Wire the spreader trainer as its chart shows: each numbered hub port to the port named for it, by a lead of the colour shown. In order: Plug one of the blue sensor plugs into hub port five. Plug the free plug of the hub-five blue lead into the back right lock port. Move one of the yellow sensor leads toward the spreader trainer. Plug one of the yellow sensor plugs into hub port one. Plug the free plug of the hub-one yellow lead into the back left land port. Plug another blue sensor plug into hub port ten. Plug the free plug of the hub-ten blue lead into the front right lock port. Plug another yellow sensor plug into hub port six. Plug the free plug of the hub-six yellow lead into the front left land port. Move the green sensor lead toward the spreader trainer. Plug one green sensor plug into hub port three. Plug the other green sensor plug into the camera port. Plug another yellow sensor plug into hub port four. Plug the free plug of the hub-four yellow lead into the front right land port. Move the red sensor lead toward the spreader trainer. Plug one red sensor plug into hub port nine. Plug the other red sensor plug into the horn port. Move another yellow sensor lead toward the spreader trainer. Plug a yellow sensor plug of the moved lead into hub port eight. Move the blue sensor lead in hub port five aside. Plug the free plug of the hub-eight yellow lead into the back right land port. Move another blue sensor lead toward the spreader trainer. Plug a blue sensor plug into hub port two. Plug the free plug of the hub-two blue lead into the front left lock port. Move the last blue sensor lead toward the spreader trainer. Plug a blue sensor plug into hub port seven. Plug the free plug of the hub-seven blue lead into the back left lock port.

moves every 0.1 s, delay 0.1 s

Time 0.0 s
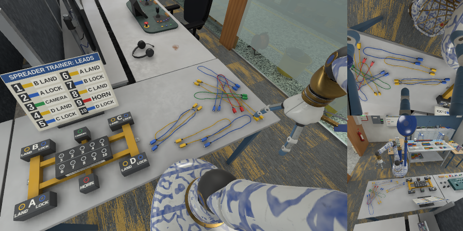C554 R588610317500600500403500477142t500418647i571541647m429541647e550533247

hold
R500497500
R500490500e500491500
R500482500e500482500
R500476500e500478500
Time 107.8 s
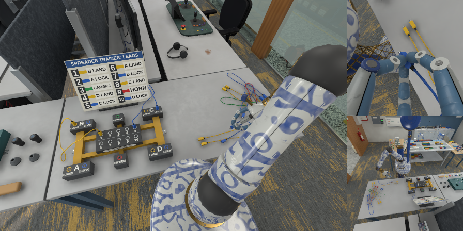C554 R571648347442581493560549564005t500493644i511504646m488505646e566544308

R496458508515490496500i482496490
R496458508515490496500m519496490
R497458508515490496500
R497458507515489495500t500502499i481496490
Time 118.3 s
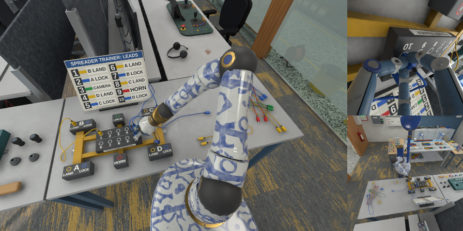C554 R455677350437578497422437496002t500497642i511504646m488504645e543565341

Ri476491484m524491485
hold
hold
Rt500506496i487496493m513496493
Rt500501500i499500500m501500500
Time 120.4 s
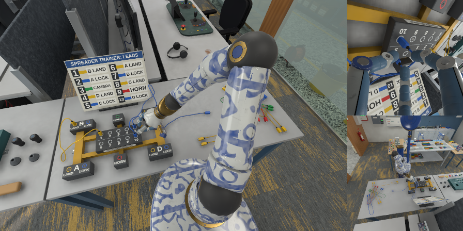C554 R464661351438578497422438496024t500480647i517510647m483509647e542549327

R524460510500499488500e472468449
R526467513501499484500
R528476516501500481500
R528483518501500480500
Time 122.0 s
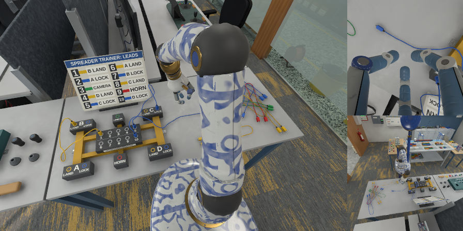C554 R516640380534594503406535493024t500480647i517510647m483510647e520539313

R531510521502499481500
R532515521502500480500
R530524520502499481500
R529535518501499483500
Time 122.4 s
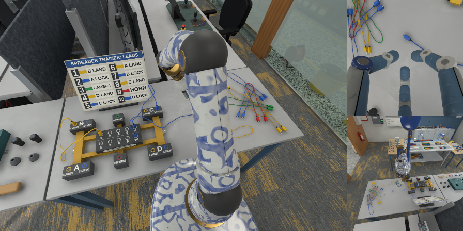C554 R531644389559581504419559494024t500480647i517510647m483510647e515546322

R524545513501499488500
R516551508501499493500
R510552503501499497500
R507552501
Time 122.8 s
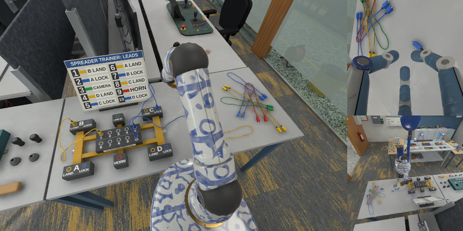C554 R540663394570571505429570494024t500480647i517510647m483510647e510559334

R505546501
R504535500
R502522500
hold
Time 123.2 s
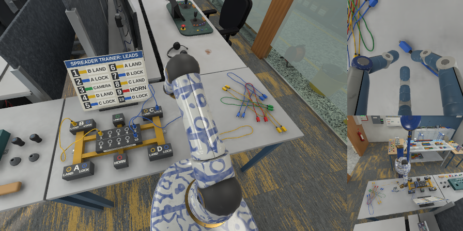C554 R542681394570571505429570494024t500480647i517510647m483510647e507571342

R500502500
hold
hold
R509503501
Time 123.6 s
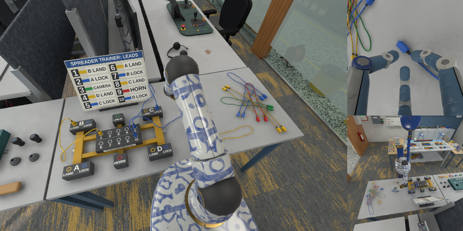C554 R542682394570571505429570494024t500480647i517510647m483510647e506572343

R517506503501499500500
R520508504
R517509503500499499500
R513511502500499499500
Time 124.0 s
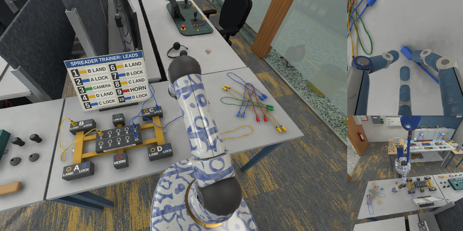C554 R549685396570571506429570494024t500480647i517510647m483510647e508574344

R509511501
R505511500
R502509500
R501506500
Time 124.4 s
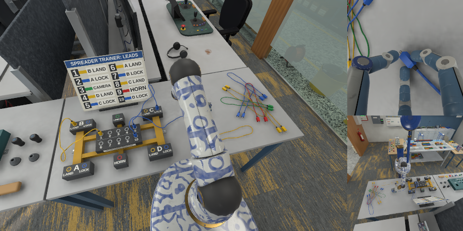C554 R552689396571570507430571493022t500480647i517508646m483508646e509578346

Ri501503501m500503501
Ri501505501m500505501
Ri501506502m499506502
Rt500504500i498504502m502504502
Rt500506499i496502501m503502501
Rt500506500i496501501m504501501
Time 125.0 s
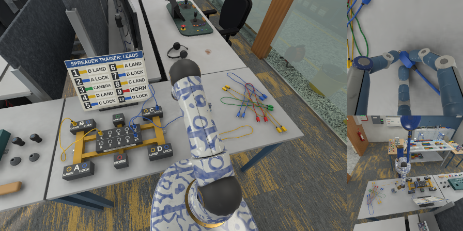C554 R552690396571571507430571493019t500482647i516506646m484506646e509578347

Rt500505500i495501501m504501501
Rt500505500i496501501m504501501
Rt500505500i500504501m499504501
Rt500503498i496501498m504501498
Rt500507496i490498495m510498495
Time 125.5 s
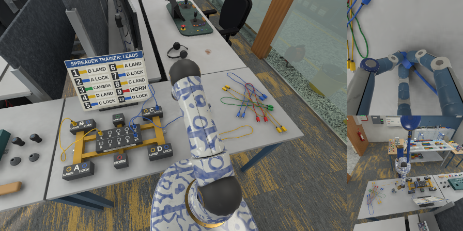C554 R552690396571570507430571493010t500488647i513504646m487505646e509578347

Rt500510494i484494492m516494492
Rt500511494i484494492
R500500500
R500493500t500510495m515495492
R500485500t500508496
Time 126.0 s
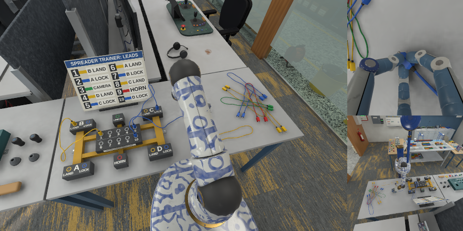C554 R552690396571570507430571493007t500491645i512504646m488504645e509578347

R500480500i484494491m516494491
R500479500
R500480500
R500483500
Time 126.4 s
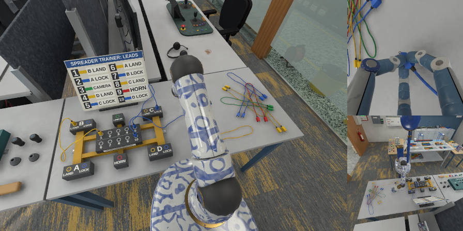C554 R552682396570571507430571493006t500493644i512504646m488504646e510572344

R500490500500500500500
Rt500505498i483495491m517495491
hold
hold
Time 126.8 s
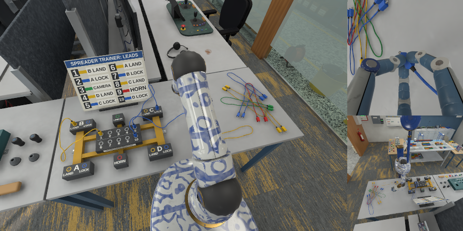C554 R552678396570571507430571493006t500493644i512504646m488504646e511569342

R496490495498500504500t500504497i483495490
R492479491496499509500
R489470487495498514500t500504498m517495491
R486465484494498517500i483496491m517496491
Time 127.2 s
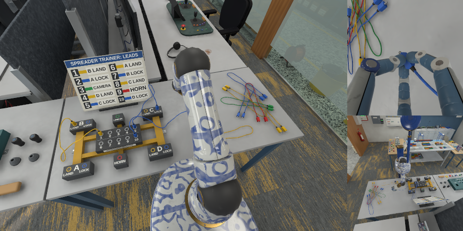C554 R550674394566575506425566491006t500493644i511504646m488504646e514564339

R484463482493498518500
R483464481493498518500
R482468480493498519500
R481472478493498519500
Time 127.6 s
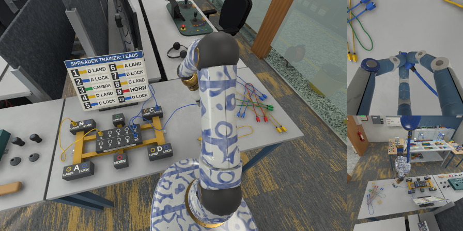C554 R543659387545589501412545483006t500493645i511504646m488505646e525548328

R479476476493498519500
R477480475494497519500t500503498m517496491
R476483473494497520500
R475486472494498520500
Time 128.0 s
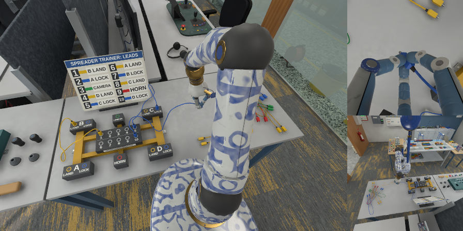C554 R533649376520598494404518477006t500493645i511504646m488505646e533540316

R474488471494497519500
R473490471494497519500t500503499m518497491
R472492470494497520500i482497490
R472494469495497520500
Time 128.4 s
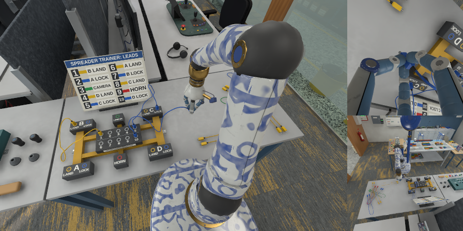C554 R522644364494599487404490472006t500492644i511504646m488505646e537535307

R472495468495497520500
R471495468496498520500
R471498469496498520500t500502499m518496490
R472503469496498520500
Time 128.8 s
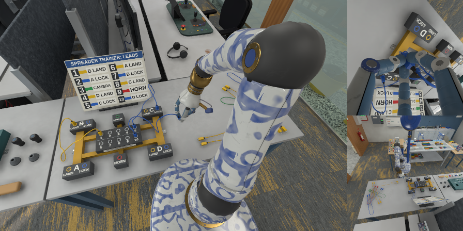C554 R508642350467592481412463470006t500493645i511505646m488505646e539532300

R474512472496498518500
R478521475497498516500
R485529483498499511500
R493533491499500506500
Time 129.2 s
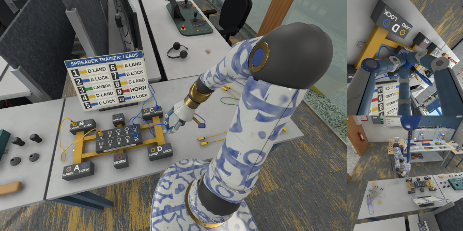C554 R497647338446580475426441469006t500493645i511505646m488505646e543534303

R497534496i481496490
R499533499m519496490
R500531500
R501526500
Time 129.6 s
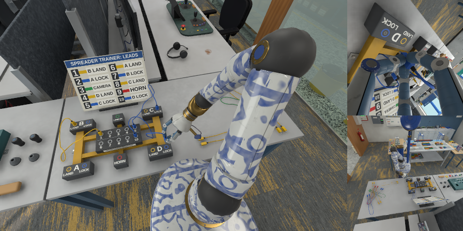C554 R494661336441577474429436470006t500493645i511505646m488505646e550542316

R501516500
R500505500
Rt500501499
Ri481497489
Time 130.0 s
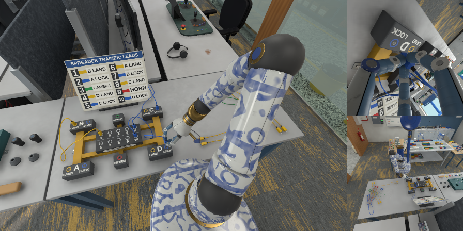C554 R495668336441577474429436470006t500493645i511505646m488505646e553548322

R500500500
R500504499
R500509498t500502500
R500511498501500501500
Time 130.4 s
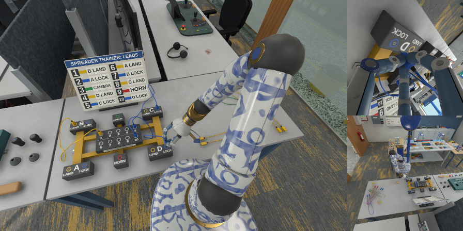C554 R495669336442577475429436470006t500492644i511505645m488505646e553548323

R499510499
R500508500
R500508500
R500507500
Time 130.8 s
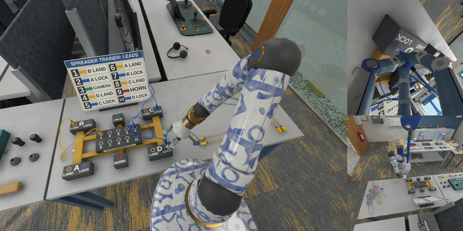C554 R494673335441577475430436469006t500493645i511505645m488505646e555552326

R500506500
R500505500m519496489
hold
hold
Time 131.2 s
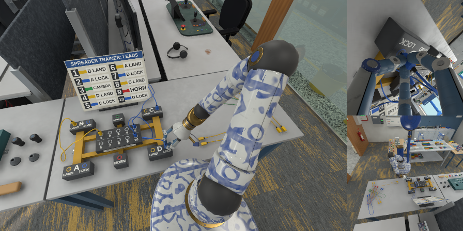C554 R494676335441577475430436469006t500494644i511506645m488506646e556554328

hold
hold
R499503500t500505497i474491483m526491483
R499505500t500507497i472490481m528490481
R499507500t500506497
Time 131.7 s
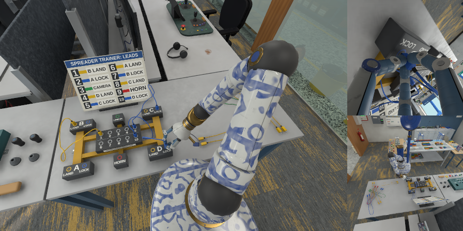C554 R495676335441577475430436469005t500494644i511506645m488506645e556554328

R499507500i473491482m527491482
R498508500t500504498m527490482
R498507500
R498506500
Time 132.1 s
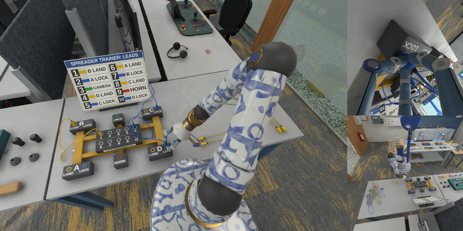C554 R495678335441577475430436469004t500496643i511507645m489507645e557555330

Rt500510493i477486485m522487485
hold
hold
R498502499i477488485
